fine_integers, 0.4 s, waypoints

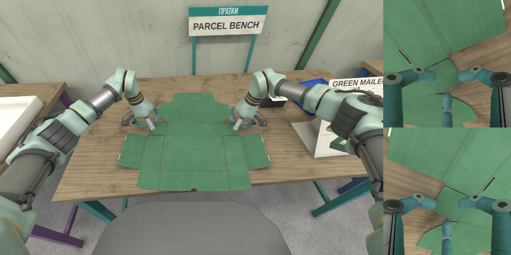R 609 -197 28, 0 21 -98, 1 98 21, 43, tips 0 -30 133, 26 14 133, -26 14 133. L 612 177 28, 0 -21 -98, 1 98 -21, 43, tips 0 30 133, 26 -15 133, -26 -15 133. Base. Head 0 48. Camera 107 0 588, 66 0 -75, 0 -100 0
60870,-19740,2805,-94,-31226,-3348,4297,0,-2963,13280,2574,1422,13292,-2574,1423,13294,61169,17733,2832,-161,-31200,3344,4305,0,2953,13252,2568,-1455,13276,-2570,-1452,13276,0,0,0,-3,8379

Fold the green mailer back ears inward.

60945,-19681,1931,49,-31273,-3380,4343,0,-2980,13283,2547,1498,13228,-2546,1498,13230,61226,17606,1896,-26,-31196,3345,4266,0,2909,13269,2602,-1460,13251,-2603,-1458,13252,34,-69,-3,2,8380
